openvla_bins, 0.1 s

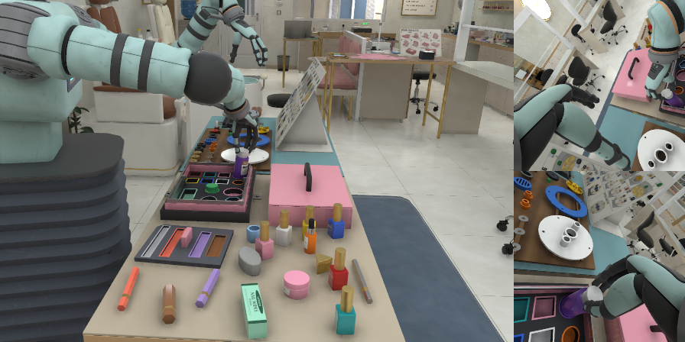R -39 -61 1207, -14 92 35, 68 -17 72, 23, tips 12 22 105, 17 57 106, 3 58 106. L -29 -311 1273, -2 94 35, -84 -20 50, 81, tips 13 10 103, 18 -89 104, 3 -90 105. Base. Camera 466, 2 -94 -35

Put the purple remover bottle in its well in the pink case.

128 128 128 128 128 128 26 128 128 128 128 128 128 128 128 128 128 128 128 128 128 128 255 128 128 128 128 128 128 128 128 128 128 128 128
